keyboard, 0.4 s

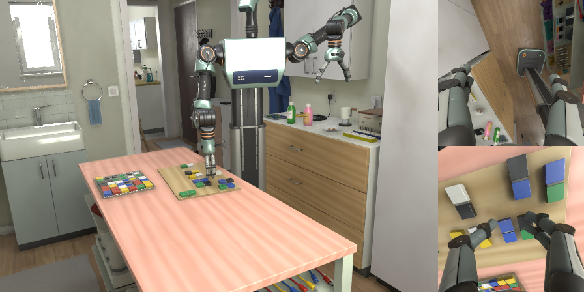R -61 511 1477, 0 100 0, 16 0 -99, 47, tips 0 -33 146, 12 31 147, -12 31 147. L 527 172 1744, 0 100 0, -99 0 -13, 126, tips 0 75 145, 12 -74 147, -12 -74 147. Base. Camera 564, -1 26 97, 100 4 0

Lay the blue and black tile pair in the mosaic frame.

R> d55 f8 s7 q8 L> d1
